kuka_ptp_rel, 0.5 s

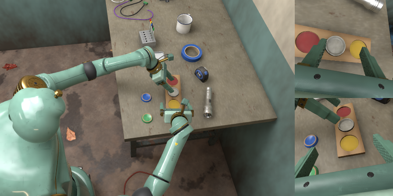R joints 81 7 -55 66 -119 64 -47, 674 98 97, 28 79 -55, 95 -32 2, 110. L joints 69 31 -31 86 83 -96 -144, 703 217 89, 55 -35 -76, -40 -91 13, 67. Torso joints 201. Camera 312 -430 1142, 21 49 -85, 94 -33 4

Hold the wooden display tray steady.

R: PTP_REL {A1 1.83, A2 -4.99, A3 -2.33, A4 -10.51, A5 1.19, A6 0.87, A7 -4.76}
L: PTP_REL {A1 -1.56, A2 -1.86, A3 -2.04, A4 -1.02, A5 -9.03, A6 4.58, A7 -2.81}
